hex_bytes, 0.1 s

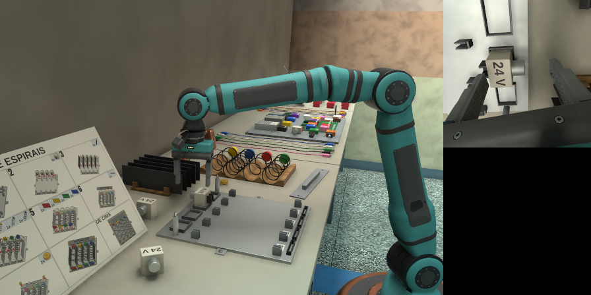R -74 408 1072, 0 100 0, -99 0 17, 78. Base. Camera 1348, 1 27 96, 100 -2 0

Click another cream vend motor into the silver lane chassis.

80491F7F88057FD6004BA800800800
